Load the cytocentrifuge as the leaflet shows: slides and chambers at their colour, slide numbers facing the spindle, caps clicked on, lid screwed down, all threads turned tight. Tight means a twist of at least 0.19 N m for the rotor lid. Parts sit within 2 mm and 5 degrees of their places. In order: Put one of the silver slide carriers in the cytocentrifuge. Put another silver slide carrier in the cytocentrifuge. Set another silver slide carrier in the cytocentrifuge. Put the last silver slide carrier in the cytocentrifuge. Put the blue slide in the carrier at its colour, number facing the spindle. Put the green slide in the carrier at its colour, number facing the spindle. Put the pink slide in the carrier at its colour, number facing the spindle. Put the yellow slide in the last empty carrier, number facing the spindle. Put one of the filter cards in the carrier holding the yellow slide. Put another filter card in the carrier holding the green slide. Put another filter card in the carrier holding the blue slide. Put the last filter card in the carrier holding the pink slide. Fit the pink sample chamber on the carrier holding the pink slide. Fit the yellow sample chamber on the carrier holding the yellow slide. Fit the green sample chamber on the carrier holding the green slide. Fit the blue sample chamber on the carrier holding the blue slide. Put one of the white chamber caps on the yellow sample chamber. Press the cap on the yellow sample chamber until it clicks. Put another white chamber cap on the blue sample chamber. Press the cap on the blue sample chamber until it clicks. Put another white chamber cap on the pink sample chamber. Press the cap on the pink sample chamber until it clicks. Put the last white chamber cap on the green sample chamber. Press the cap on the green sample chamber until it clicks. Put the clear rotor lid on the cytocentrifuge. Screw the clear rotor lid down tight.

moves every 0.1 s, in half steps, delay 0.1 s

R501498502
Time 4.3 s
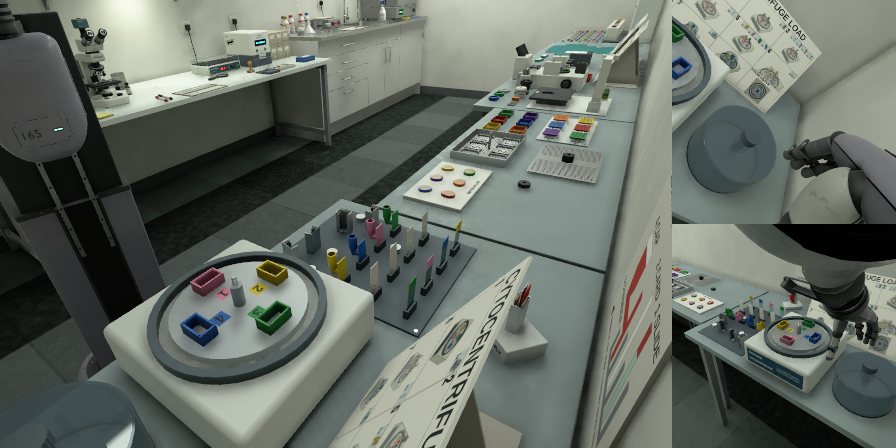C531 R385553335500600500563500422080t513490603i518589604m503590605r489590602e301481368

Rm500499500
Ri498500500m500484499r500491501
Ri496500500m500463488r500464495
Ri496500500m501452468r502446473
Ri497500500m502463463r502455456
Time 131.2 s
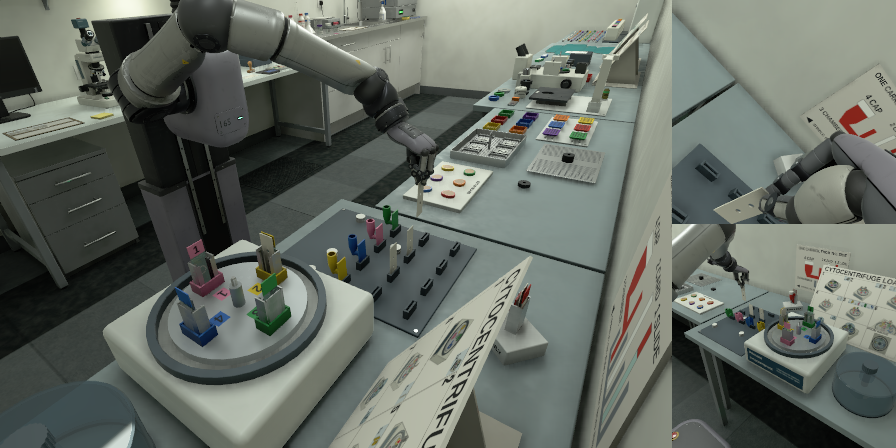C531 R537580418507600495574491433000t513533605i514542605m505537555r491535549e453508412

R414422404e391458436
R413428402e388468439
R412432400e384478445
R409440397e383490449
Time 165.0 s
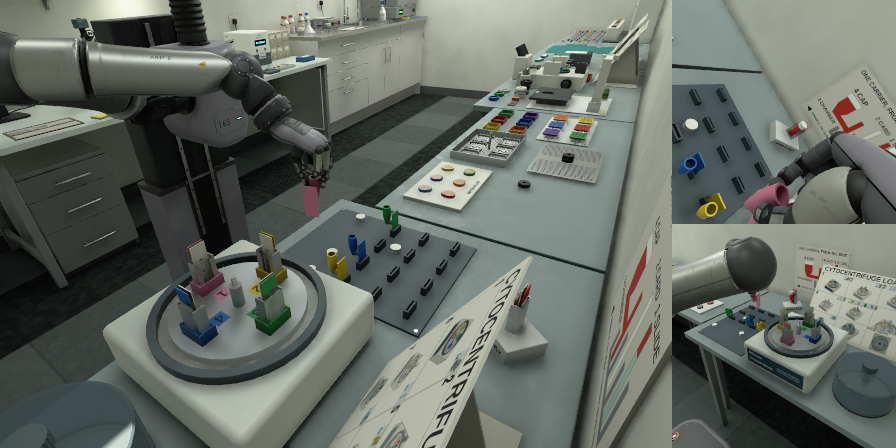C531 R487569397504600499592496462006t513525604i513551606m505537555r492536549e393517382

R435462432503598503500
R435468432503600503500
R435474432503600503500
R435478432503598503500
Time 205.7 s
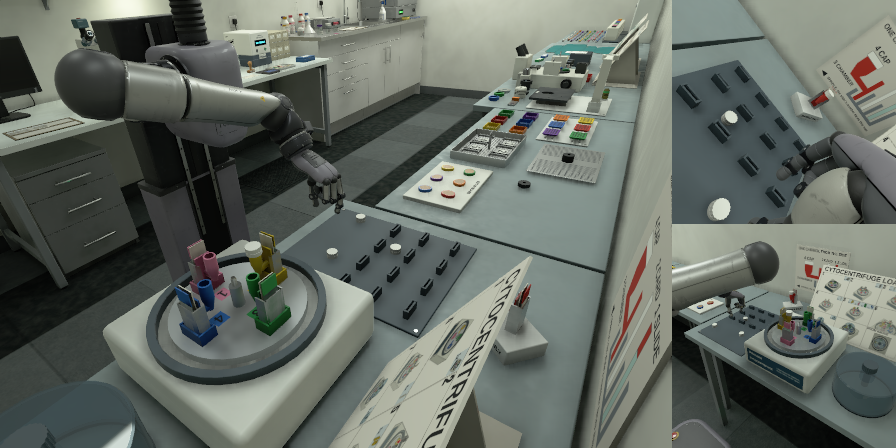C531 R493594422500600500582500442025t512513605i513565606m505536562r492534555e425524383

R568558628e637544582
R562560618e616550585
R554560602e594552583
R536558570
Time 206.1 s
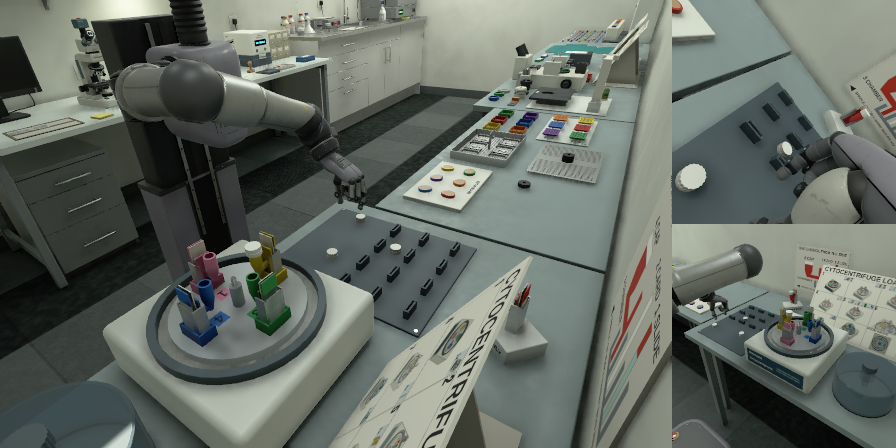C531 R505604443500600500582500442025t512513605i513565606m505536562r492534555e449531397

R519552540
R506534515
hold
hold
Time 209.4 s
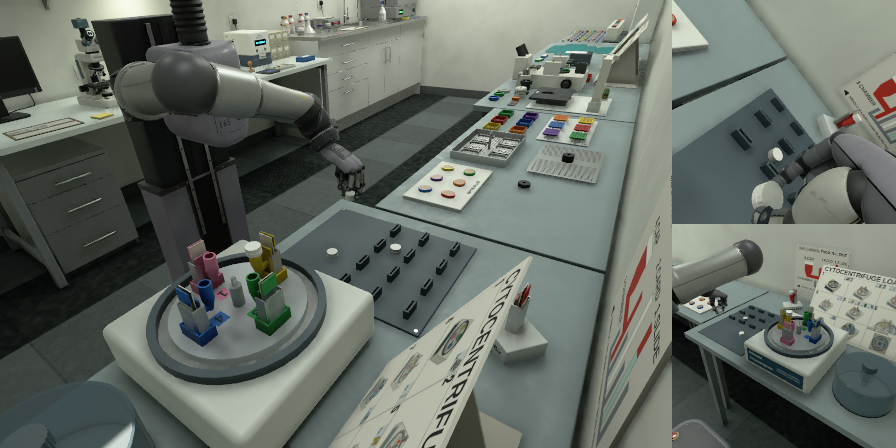C531 R502596438500600500582500442010t513522605i513553606m505538554r492535548e442526392

R434426379499500503500e341478443
R434430377e338490459
R432436374e337506473
R432442372498500501500e341522486
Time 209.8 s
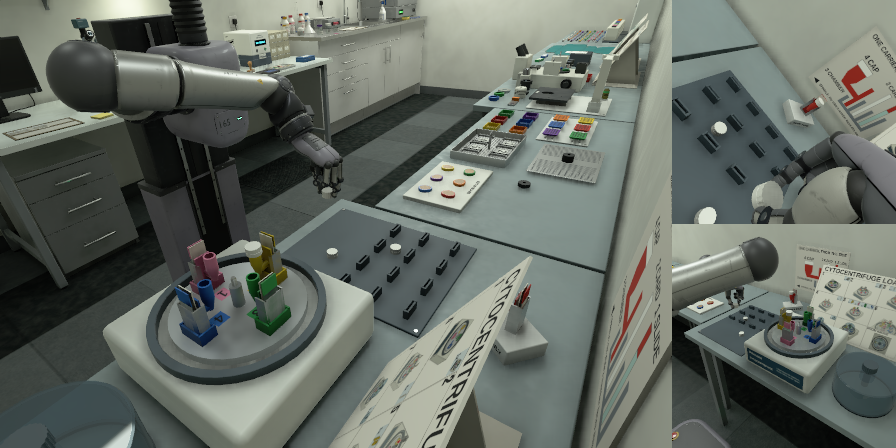C531 R491583416500600500582500443010t513522605i513553606m505538554r492535548e415521381

R431450370e353536499
R430458366e365548509
R429464364
R428474362499500503500
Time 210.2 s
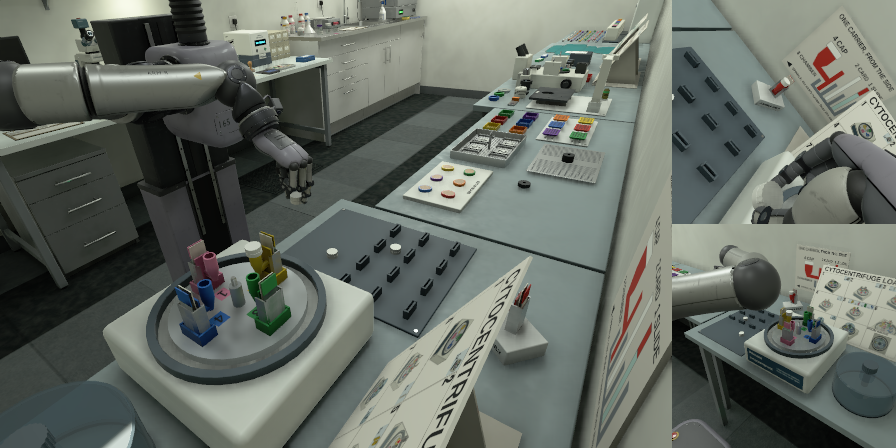C531 R479574393500600499582500443010t513522605i513553606m505538554r492535548e389526380

R428482362
R428488362
R429492364
R432498372496500501500
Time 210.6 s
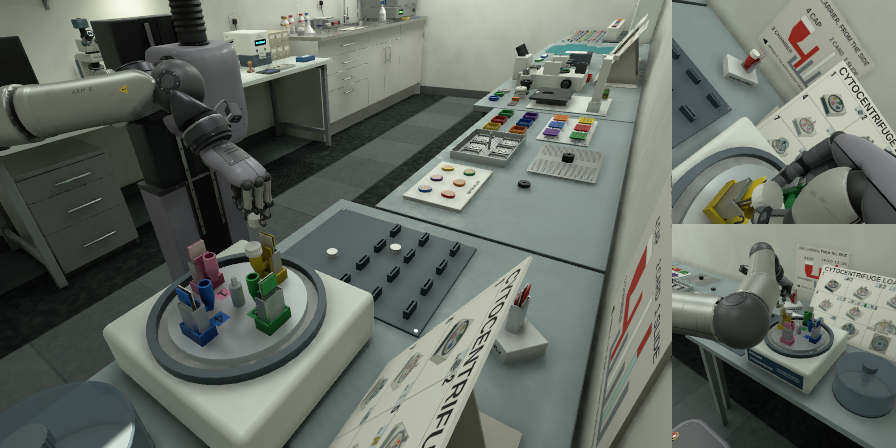C531 R466570368499600499582500443010t513522605i513553606m505538554r492535548e373535384

R438506384
R458520420
R477532455
R492528484
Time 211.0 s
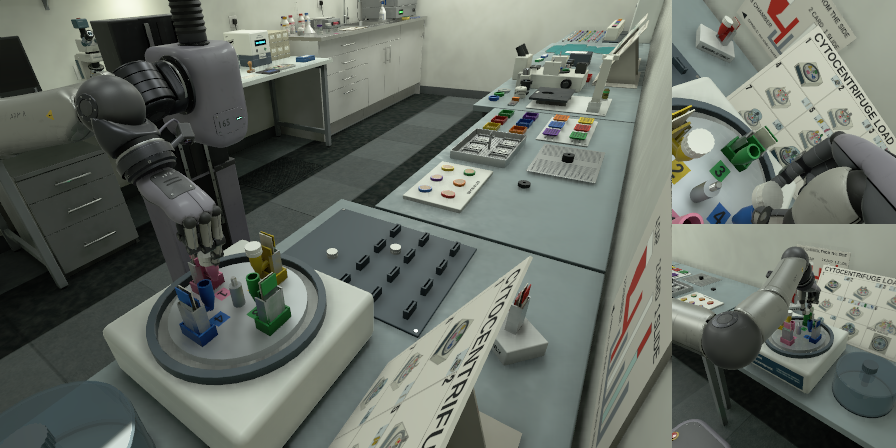C531 R456570349499600498582500443010t513522605i513553606m505538554r492535548e367539387

hold
hold
hold
hold
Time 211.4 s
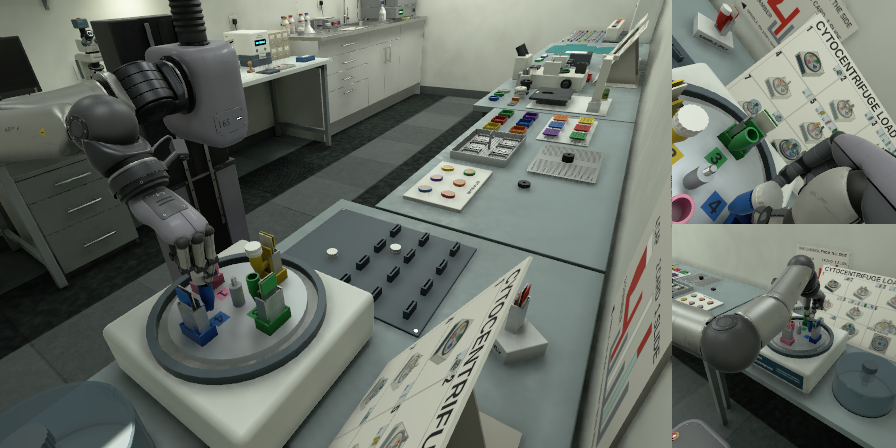C531 R454575346499600498582500443010t513522605i513553606m505538554r492535548e367540387

hold
hold
R503498503
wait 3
R501504502499500498500
R500508500
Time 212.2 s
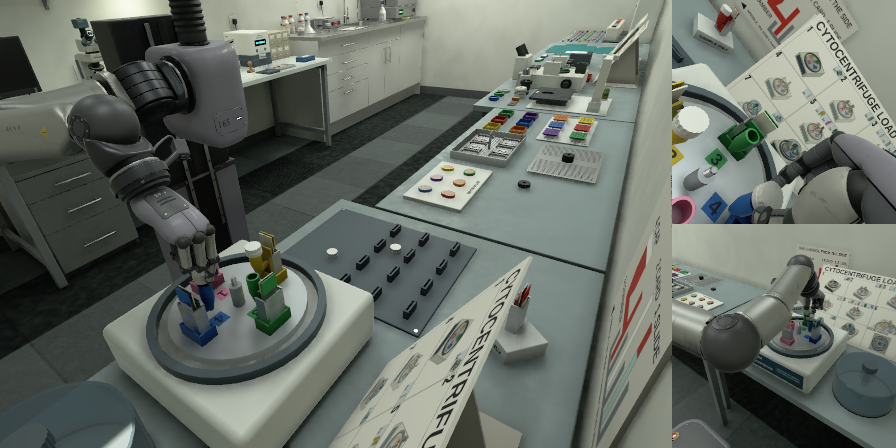C531 R455574346499600498582500443010t513522605i513553606m505538554r492535548e367540387

R500512500497500499500
R500512500
R501510502
R501510502
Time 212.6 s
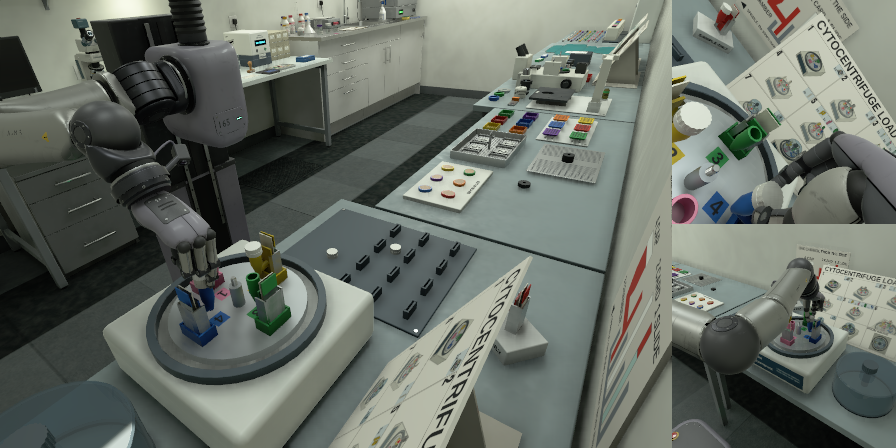C531 R455576345499600497582499443010t513522605i513553606m505538554r492535548e366540387

hold
hold
hold
hold
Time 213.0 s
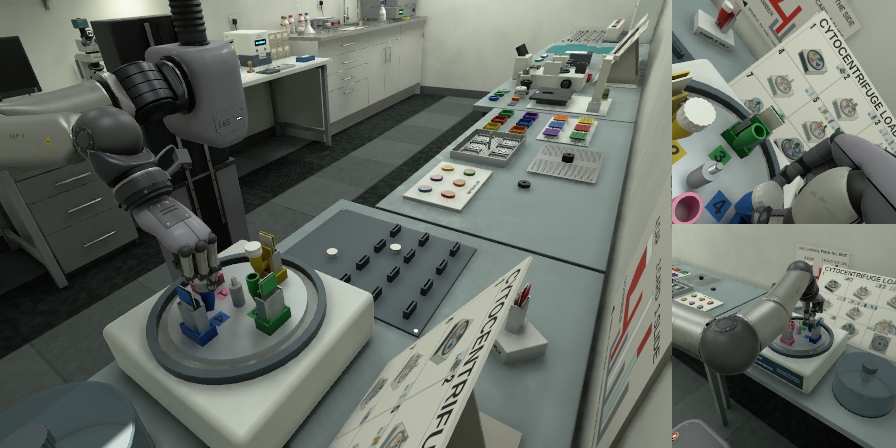C531 R455578345499600497582499443010t513522605i513553606m505538554r492535548e366540387

hold
hold
R500502500
hold
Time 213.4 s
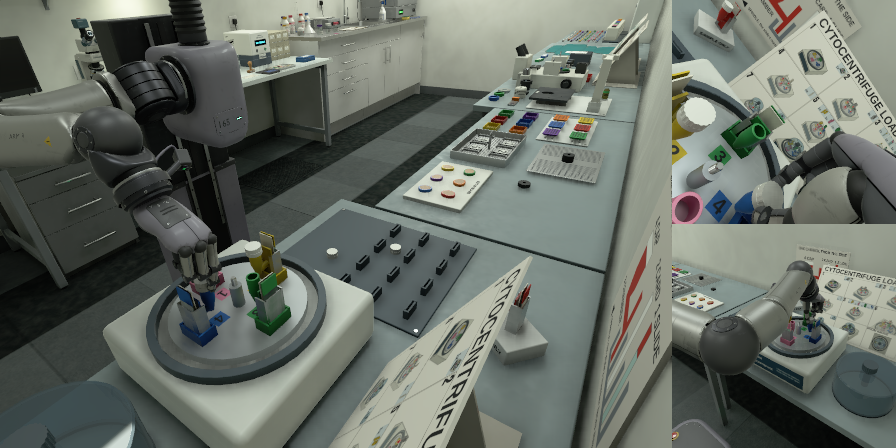C531 R455578346499600497582499443010t513522605i513553606m505538554r492535548e366540387

hold
hold
R501500502t501505499i501495499
Rt499500500i500500501
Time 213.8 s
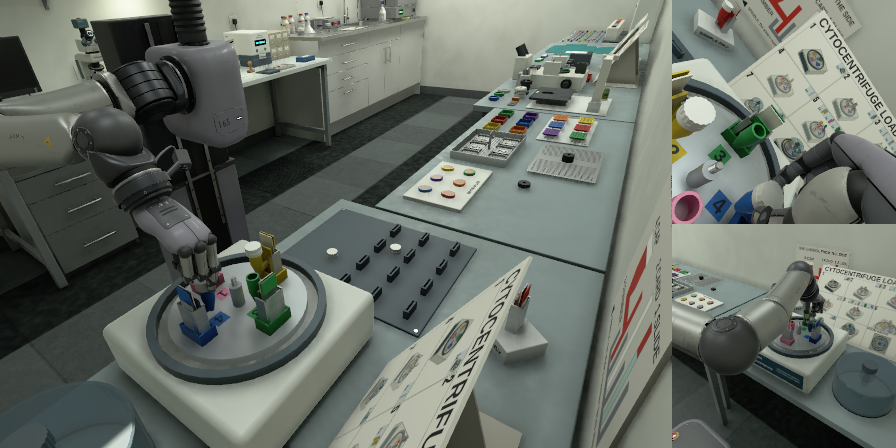C531 R455578345499600497582499443010t513522605i513553606m505538554r492535548e366540387

R501500502500502500500t500498500i500502500
R501498502t500497500i500502499
R501486502504500499500t500496500i500503499
R499472503506498498500t500493500i500510499m500500502r500499502
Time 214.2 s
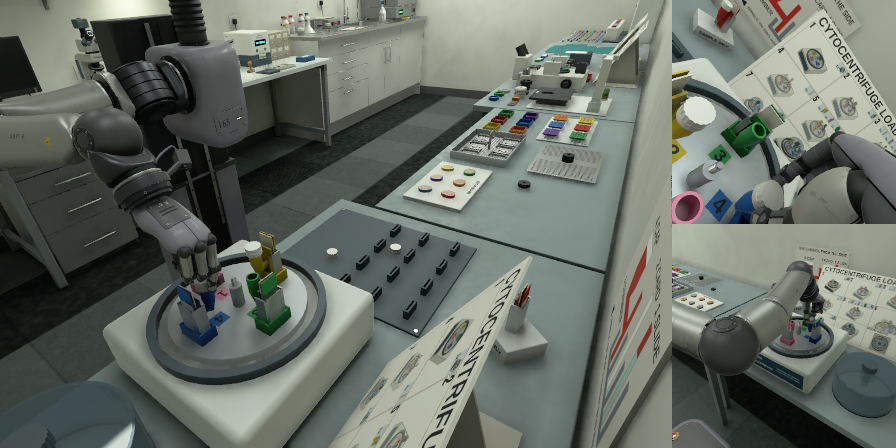C531 R455578345499600497581499442013t513520605i513555606m505538554r492535548e366540387

R489468510t500495500i499508500m500499505r500499504
R478476521t500498500m500500505r500499505
R475492524502500499500t500501500m500500505r500500505
R478504521m500500504
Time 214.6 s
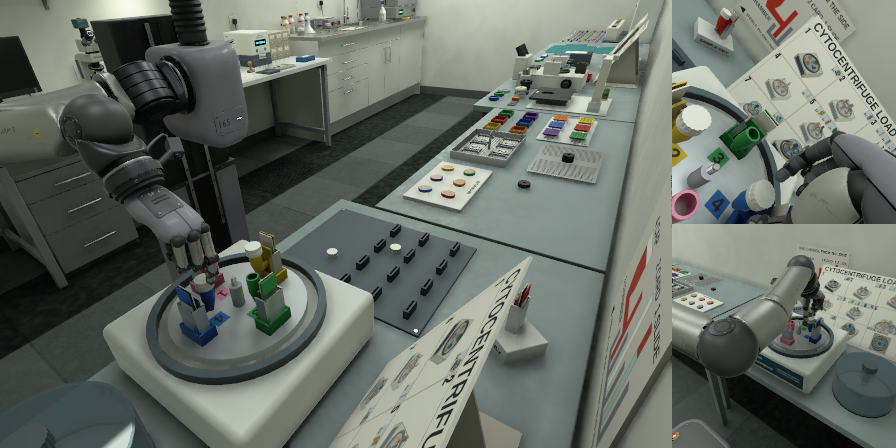C531 R453574347500600499582499443022t513515605i513563606m505537558r492534552e365541388

R488514513i500499500r500500502
R496518508
R502522506m500500501
R501528504
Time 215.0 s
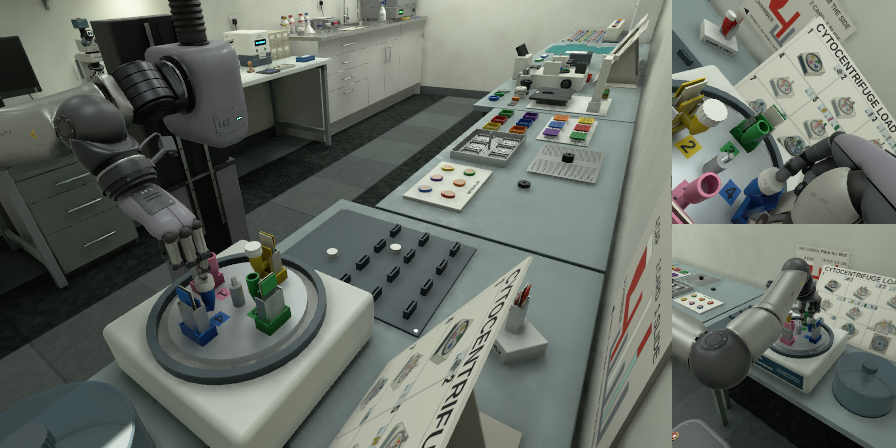C531 R450575349501600500582499443021t513516605i513563606m505537562r492534555e362544390

R499534503
R498538501i500499500
R498538501
R497534499i500498500
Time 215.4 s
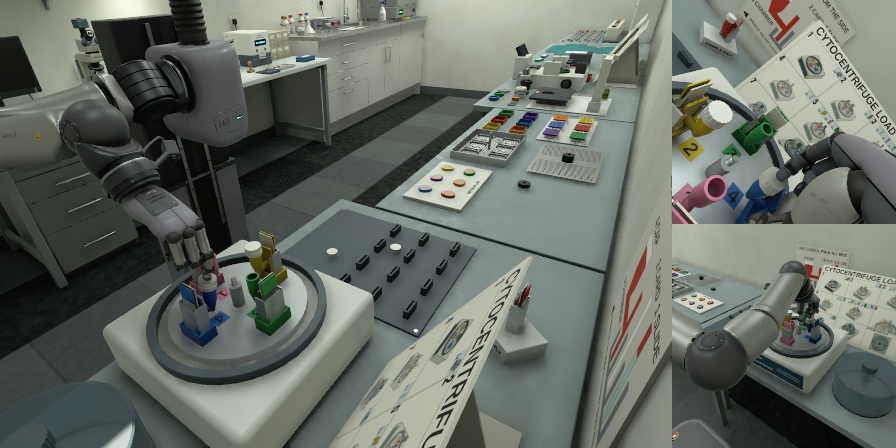C531 R451576350503600498582496443022t513516605i512564605m505537562r492534555e361544390

R497526497i501497500
R496512495
R495496493i501495500
R495480493
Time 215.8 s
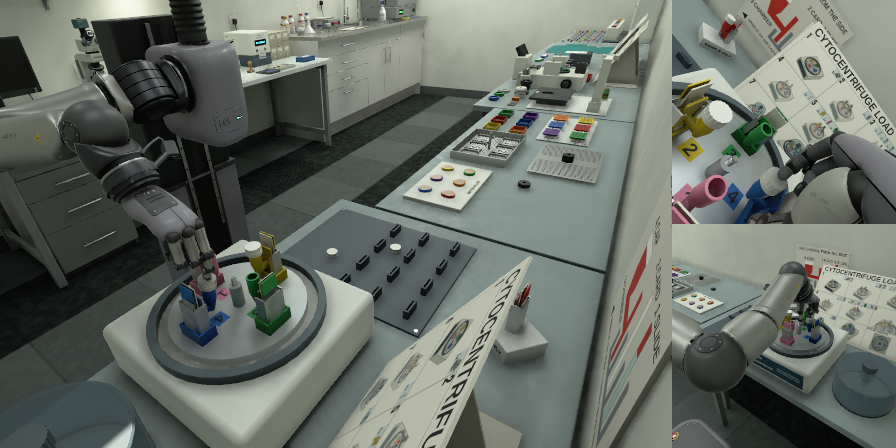C531 R451576350503600498582496443022t513516605i512566605m505537562r492534555e361544391

R497472497i500495500
R500466500501500504500
R501474504i500501501
hold
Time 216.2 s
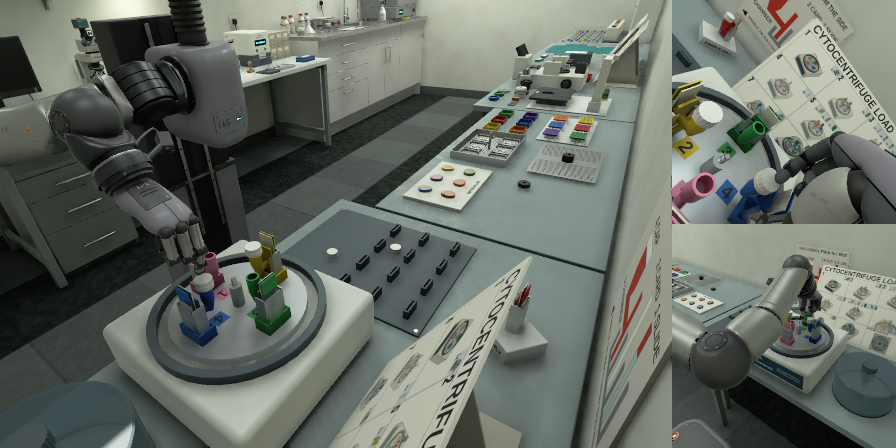C531 R450572349501600500582499443020t513516605i513560605m505537562r492534555e362543390

Ri500502500
hold
hold
R503510503
R503520503
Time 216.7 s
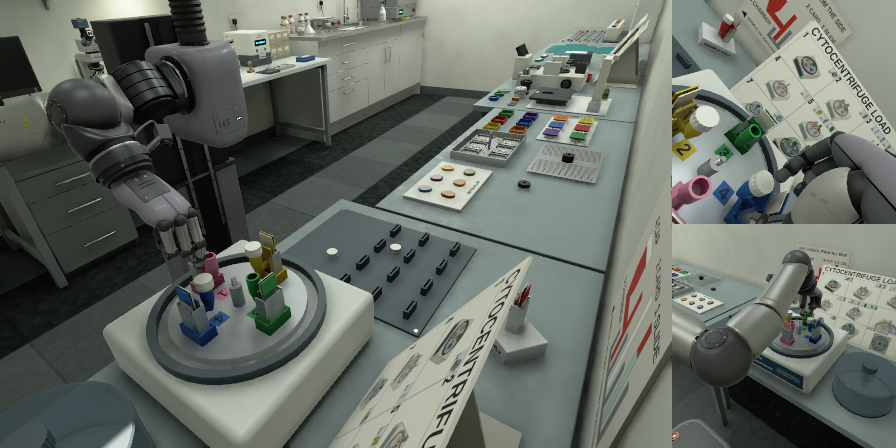C531 R450570349500600500582500443021t513516605i513562605m505537562r492534555e363543390

R503526501
R501524502
R501522504
R504520505
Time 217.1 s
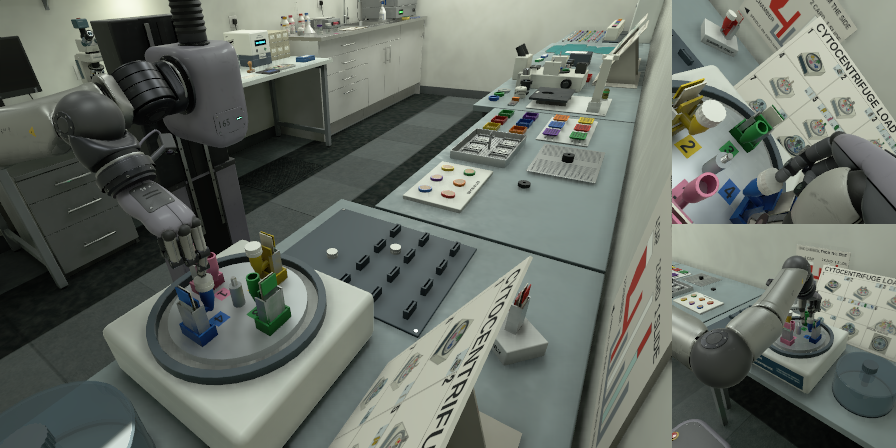C531 R450574349500600500582500443021t513516605i513562605m505537562r492534555e362543390

R502524506
R501530502
R498536501i499501501
R498540501i499502501
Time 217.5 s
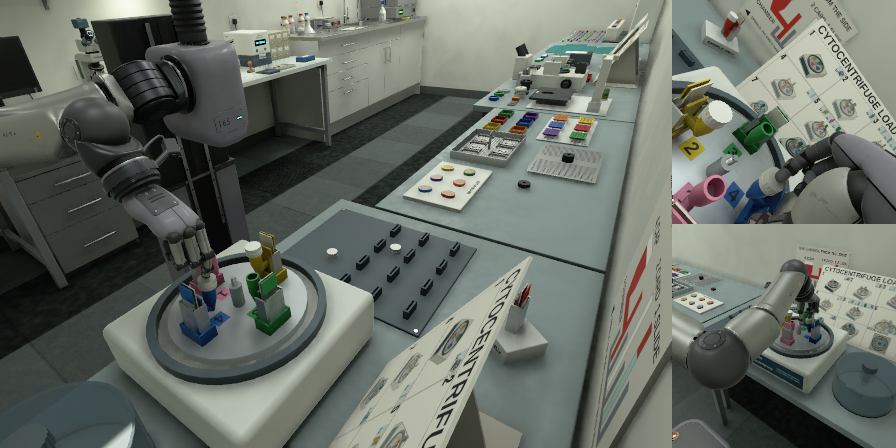C531 R451576350502600499582498443020t513516605i513561605m505537562r492534555e362544390

R497540499
hold
R497528497i500502502
R496514495
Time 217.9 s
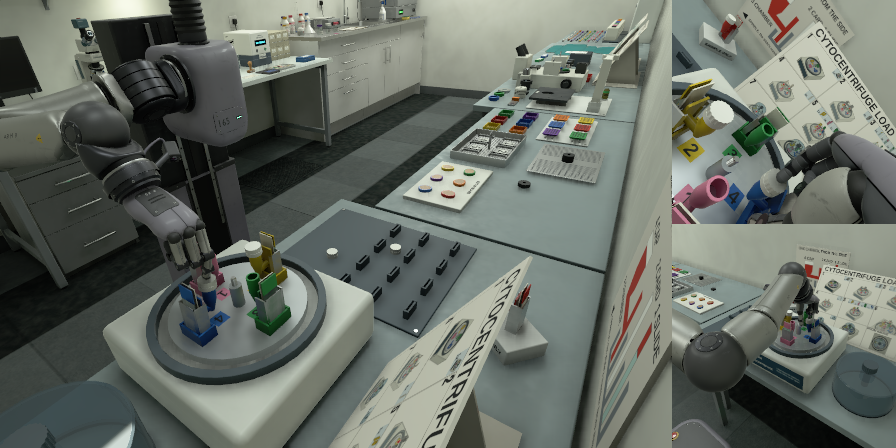C531 R451576350504600497582495443021t513516605i512562604m505537562r492534555e361544391

R495498493
R495482493i500502501
R496472495
R499464498i500501500
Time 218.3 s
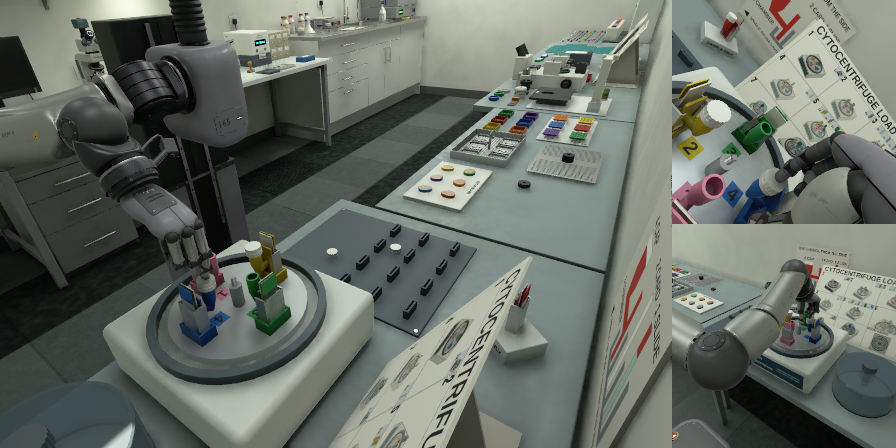C531 R450575350501600499582499443021t513516605i513563606m505537562r492534555e362544390

R501472504i500499499
R501484504
hold
hold
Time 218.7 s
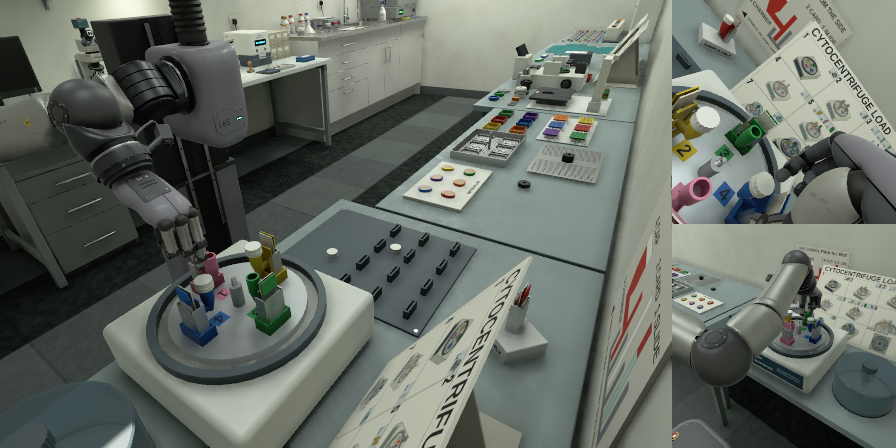C531 R450571349500600500582500443021t513516605i513563606m505537562r492534555e363543389

hold
R506486511500498500500t500497500i500503500
R515478522500494500500
R534482553500488500500
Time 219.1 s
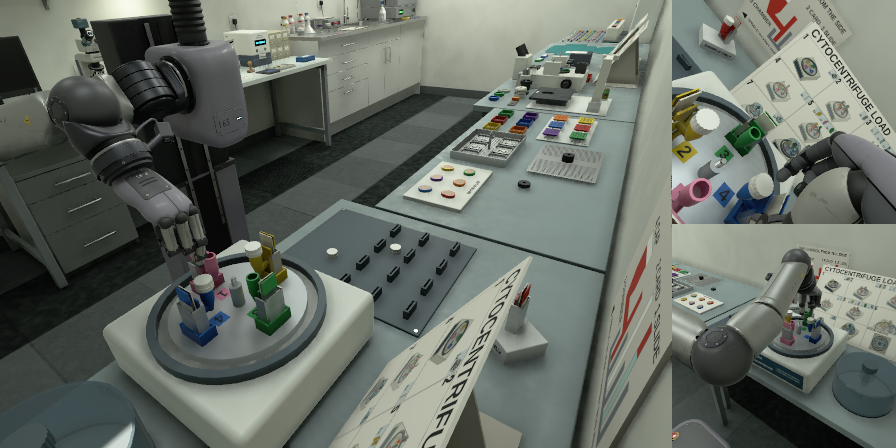C531 R450569350500600500582500443023t513515605i512564605m505537562r492534555e363543389

R554496583500482500500
R570508611500476500500
R580518626500472500500
R582532632500472500500
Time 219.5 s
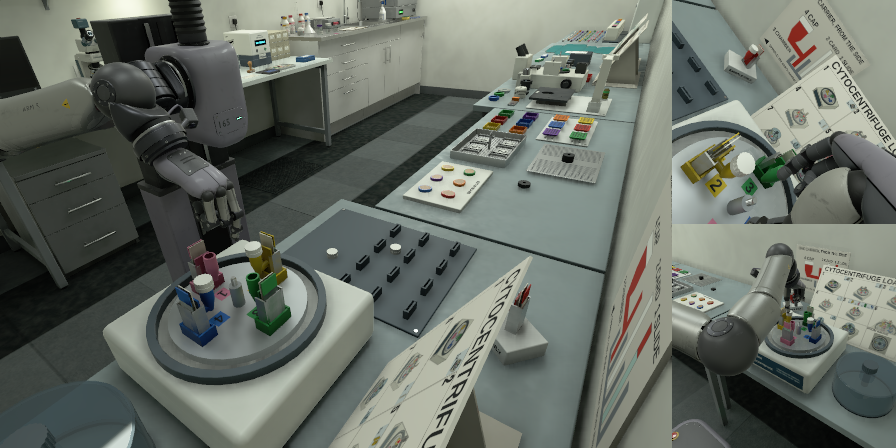C531 R458568362500600500587500451025t513513605i512566605m505537562r492534555e366540388

R582544630500472500500
R578560625500472500500
R576572621502474499500e583472472
R572586616502474499500e597482473
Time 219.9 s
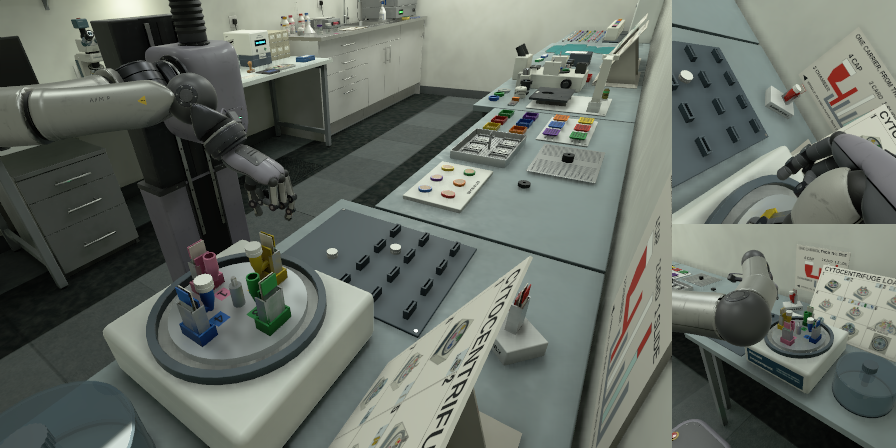C531 R473577386500600499595500468025t513513605i512566605m505537562r492534555e375533383

R570594611502476499500
R567598607500476500500
R563600603500478500500
R554604589501480497500
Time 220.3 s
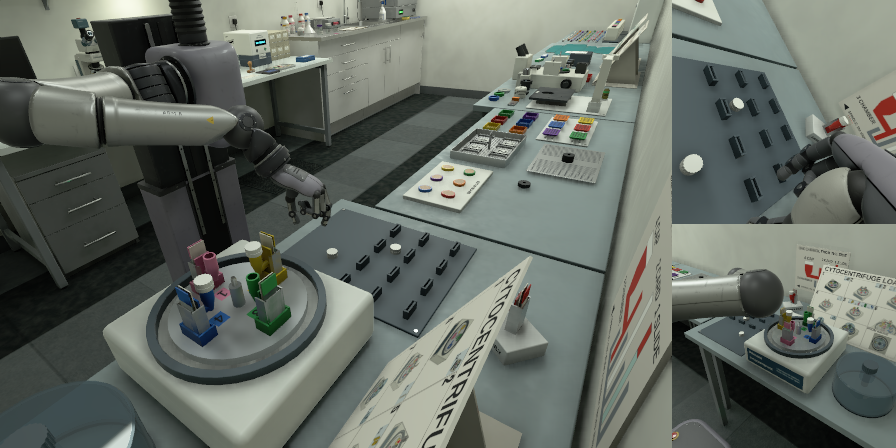C531 R486593405499600500598501482025t513513605i512566605m505537562r492534555e394530379

R543604570501484497500
R525590544
R513570523e534542500
R503540509e513528500
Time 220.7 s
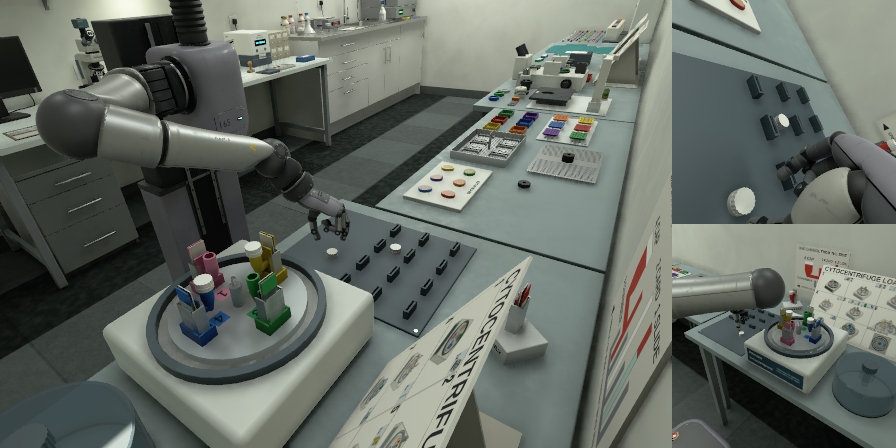C531 R492610416500600500600500491025t513513605i512566605m505537562r492534555e412535378

R501518504e507516502
Re500506500
hold
R500498500
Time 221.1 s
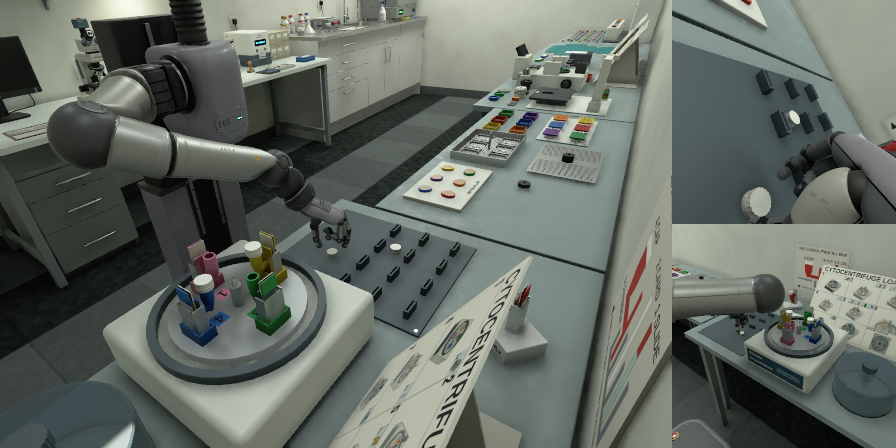C531 R493614417500600500600500491025t513513605i512566605m505537562r492534555e414539378

R500500500t500505500i500496500
R500508500t500506500i500495500
R502520499t500507500i500495500
R502526499t500506500i500495500
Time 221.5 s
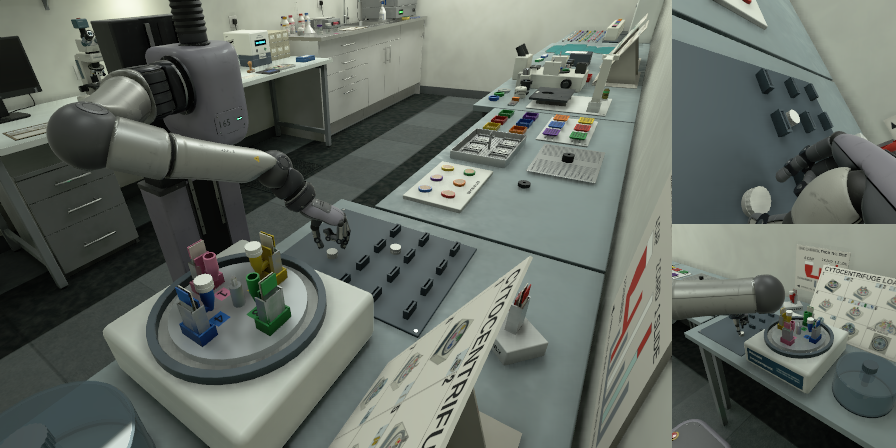C531 R493615417500600500600500491019t513517605i513562605m505537562r492534555e414539378

R502526499t500505500i500495500
R501518502t500505500i500495500
Rt500505500i500495500
Rt500505500i500495500
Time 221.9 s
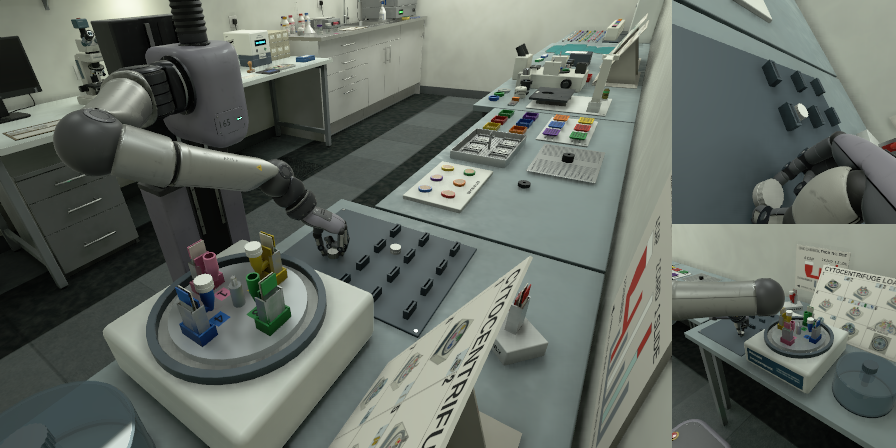C531 R493619416500600500600500491012t513522605i513558605m505537562r492534555e415542379

Rt500504499i500497499
Rt500508498i501493498m500500498r500500498
Rt501507497m500500497
Rt501509497i502491498r500500497
Rm500500497
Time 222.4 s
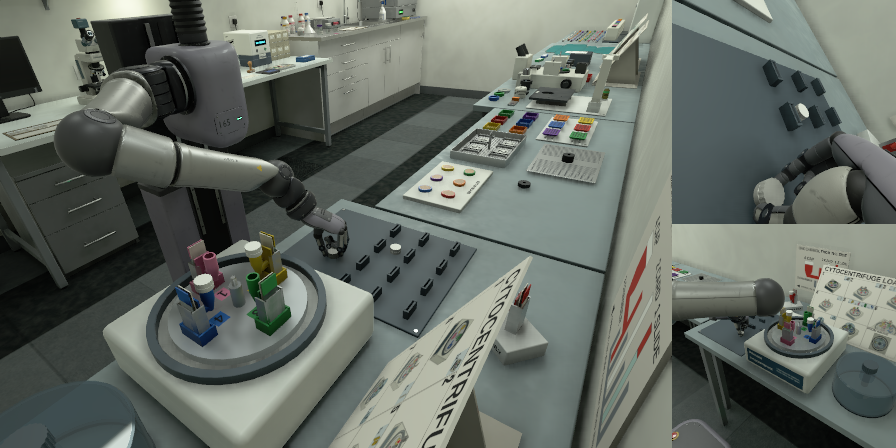C531 R493619417500600500600500491009t513525605i512556605m506537561r492534554e415542379

Ri501491498m500500497r500500498
R501496502t501508498r500500498
R501480502
R499460498498498501500m500500497r500500498
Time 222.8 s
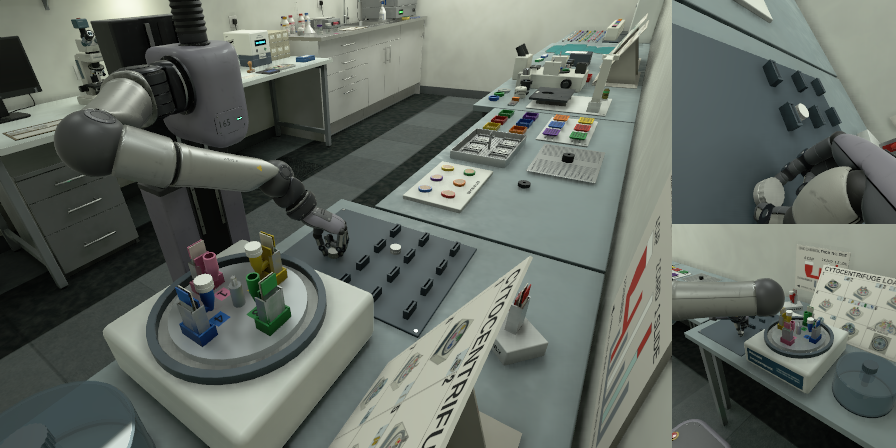C531 R493619417500600500600500491009t513525604i513556605m506537557r492534551e415542379

R487434483500490500500
R472414465500480500500
R456400444501470502500r500501499
R446392428501462502500e383450507
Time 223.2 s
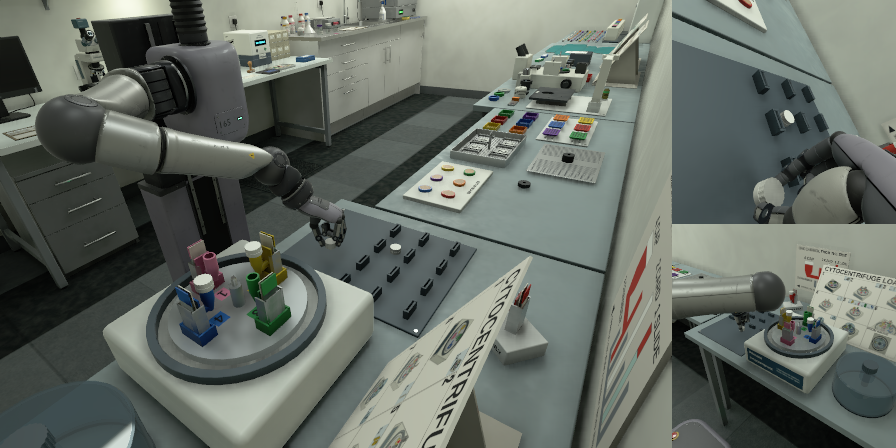C531 R491610414500600500600500496009t513525604i512556605m506537555r492534550e409535378

R441390421501456502500e374476512
R440390418500452500500
R434396413503450501500
R430400408503446501500
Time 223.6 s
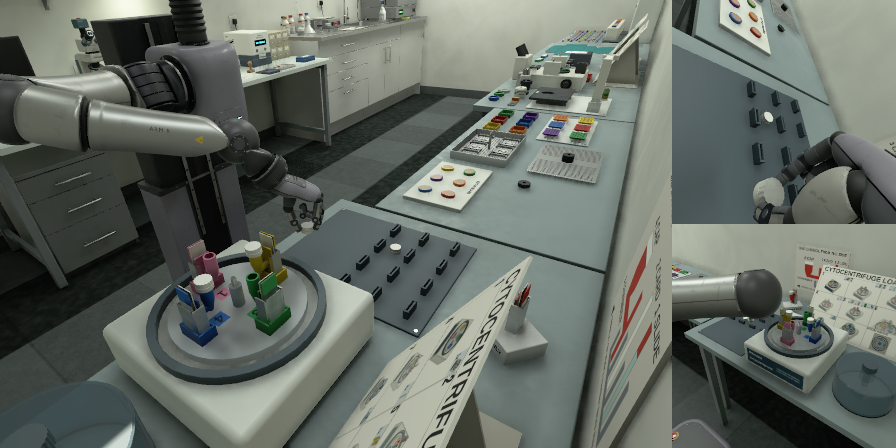C531 R481591400499600500598501520009t513525604i512556605m506537554r492535549e389529380

R426412402503442501500
R422424397503438501500
R417442390503436501500
R416458388503438501500
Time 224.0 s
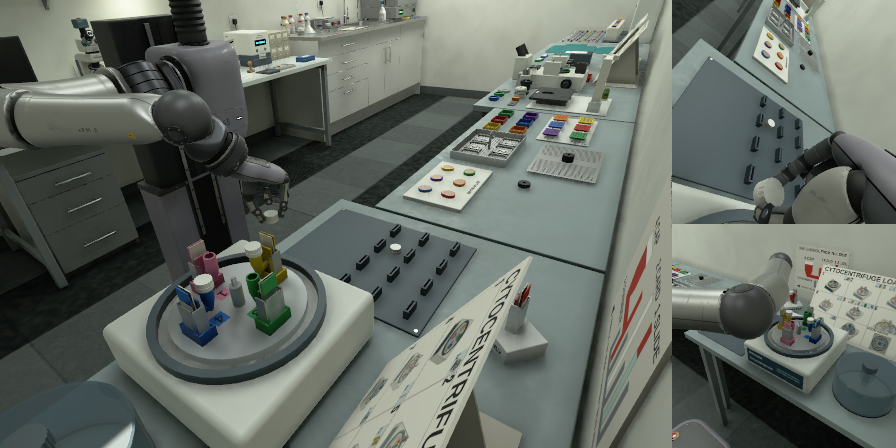C531 R469576383499600500586501550009t513525604i512556605m506537554r492535549e378532382

R422474399503442501500
R434488413501452502500
R455510442501466502500
R476528468499482504500
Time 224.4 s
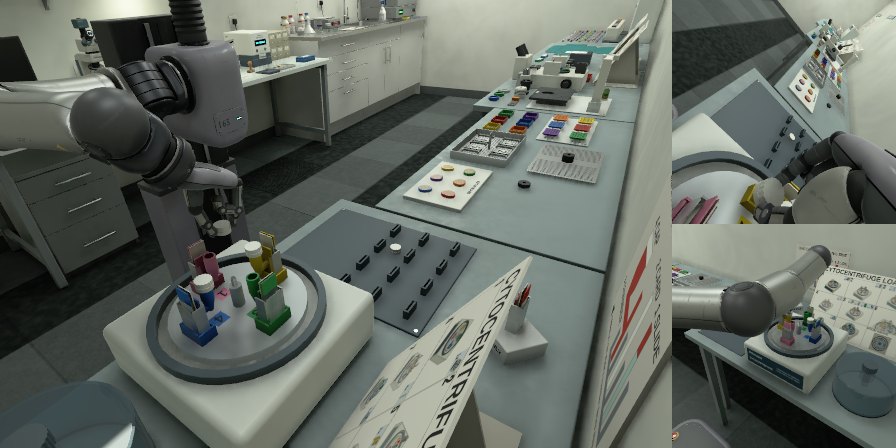C531 R455570365500600502564499577009t513525604i512556605m506537554r492535549e379531382

R490528489499492503500
hold
hold
hold
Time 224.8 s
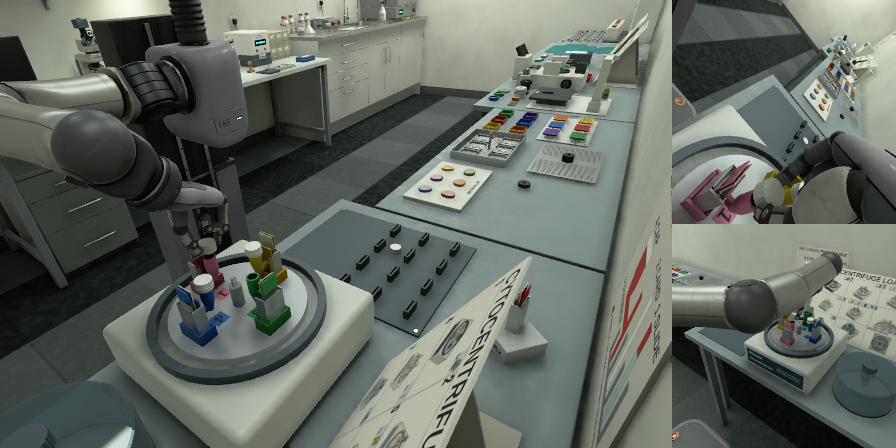C531 R452574361498600501558500582009t513525604i512556605m506537554r492535549e381531381

hold
R500504500502500499500
R500510500503500497500
R500514500503500497500
R500514500
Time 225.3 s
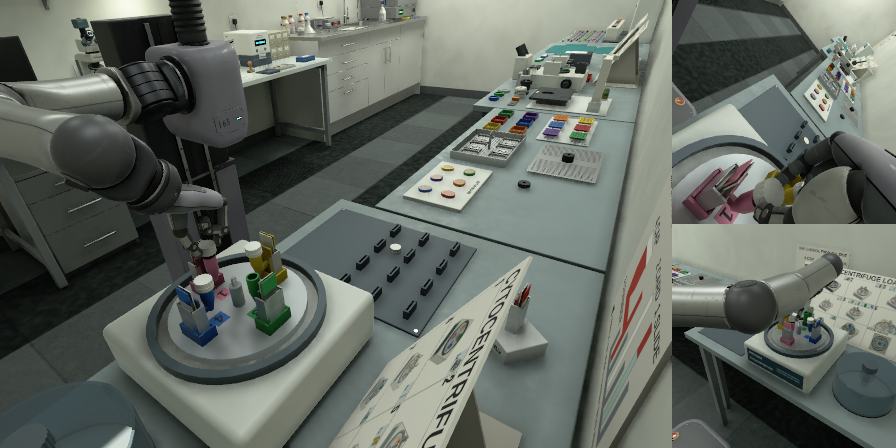C531 R452575361499600502557499582009t513525604i512556605m506537554r492535549e381531381

R500512500501500497500t500508499r500501499
R501510502
hold
hold
